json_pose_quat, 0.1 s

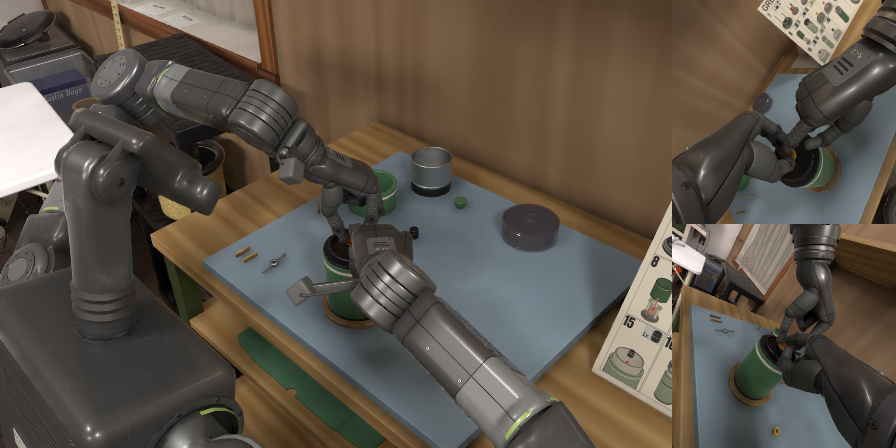R 409 -54 124, 27 34 -90, 58 69 44, 0, tips 33 78 95, 30 116 118, 5 40 64, -10 38 59, -22 37 54. L 436 2 158, 0 0 -100, -86 52 0, 9, tips 15 -34 124, 24 -56 126, 6 -59 126, -10 -43 56, -22 -42 51. Base. Camera -84 -587 745, 52 62 -59, 74 -67 -6
{"right": {"position": [0.409, -0.054, 0.124], "rotation": [0.070, 0.331, 0.917, 0.212], "gripper": 0.000, "thumb": [0.033, 0.078, 0.095], "index": [0.030, 0.116, 0.118], "middle": [0.005, 0.040, 0.064], "ring": [-0.010, 0.038, 0.059], "little": [-0.022, 0.037, 0.054]}, "left": {"position": [0.436, 0.002, 0.158], "rotation": [0.000, -0.491, 0.871, 0.000], "gripper": 0.009, "thumb": [0.015, -0.034, 0.124], "index": [0.024, -0.056, 0.126], "middle": [0.006, -0.059, 0.126], "ring": [-0.010, -0.043, 0.056], "little": [-0.022, -0.042, 0.051]}, "base": [0.000, 0.000, 0.000]}

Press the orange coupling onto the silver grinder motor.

{"right": {"position": [0.409, -0.054, 0.110], "rotation": [0.060, 0.335, 0.924, 0.178], "thumb": [0.033, 0.078, 0.094], "index": [0.026, 0.079, 0.127], "ring": [-0.010, 0.037, 0.059], "little": [-0.022, 0.038, 0.055]}, "left": {"position": [0.437, 0.002, 0.159], "rotation": [-0.001, -0.492, 0.871, 0.001], "gripper": 0.000, "thumb": [0.016, -0.048, 0.120], "index": [0.022, -0.049, 0.123], "middle": [0.006, -0.051, 0.122], "little": [-0.021, -0.042, 0.050]}}
